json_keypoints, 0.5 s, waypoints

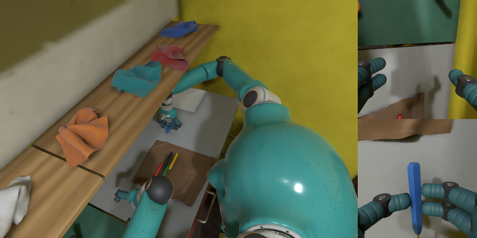R 428 -331 857, 1 1 -100, 98 -19 0, 10, tips 0 -15 129, 12 12 130, -12 12 130. L 437 123 951, 57 0 -82, 80 -20 56, 79, tips 0 49 145, 12 -47 147, -12 -48 147. Base. Camera 156 351 1659, 22 -67 -71, -97 -24 -7
{"right": {"points": [426.9, -331.8, 976.8, 412.8, -327.9, 856.8, 442.3, -333.8, 856.9], "thumb": [0.0, -15.4, 129.3], "index": [11.5, 11.9, 130.3], "middle": [-11.5, 11.9, 130.2]}, "left": {"points": [368.4, 123.6, 1048.9, 477.0, 113.5, 978.6, 397.5, 133.0, 922.8], "thumb": [0.0, 48.7, 145.3], "index": [11.5, -47.2, 146.9], "middle": [-11.5, -47.6, 147.0]}, "base": [0.0, 0.0, 0.000]}

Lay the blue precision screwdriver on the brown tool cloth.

{"right": {"points": [408.1, -137.7, 978.3, 398.8, -134.5, 858.3, 418.4, -138.4, 858.4], "thumb": [0.0, -12.3, 127.7], "index": [11.5, 9.5, 129.1], "middle": [-11.5, 9.6, 129.3]}, "left": {"points": [368.5, 123.6, 1049.0, 477.2, 113.4, 978.6, 397.4, 133.2, 922.7], "thumb": [0.0, 48.8, 145.3], "index": [11.5, -47.5, 146.9], "middle": [-11.5, -47.9, 146.9]}}
